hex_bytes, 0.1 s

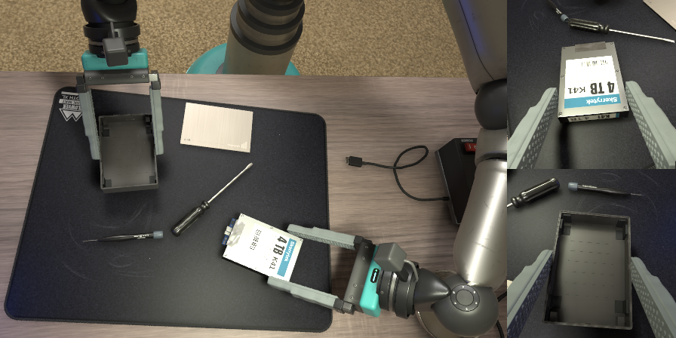R -93 589 260, 11 73 -68, -99 0 -15, 77. L 142 594 110, -78 54 32, 38 0 93, 69. Camera 632, 14 92 37, 99 -16 0

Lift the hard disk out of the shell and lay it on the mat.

8147F78086E57F98FF26C800800800800800800416
